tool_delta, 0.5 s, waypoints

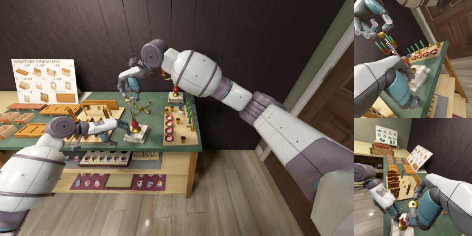R -228 327 535, -20 96 -20, -80 -4 60, 14, tips 24 31 134, 27 77 136, 9 56 78. L -294 521 471, 24 94 23, -69 33 -64, 61, tips 22 -17 153, 30 -99 155, 5 -99 155. Base. Head -24 40. Camera 566, 0 64 77, 100 0 0

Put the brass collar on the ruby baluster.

R497500511502500500486t500502498i501494497m500499501 L499502504499501500499t500501500i500500500m500502500 B501500500
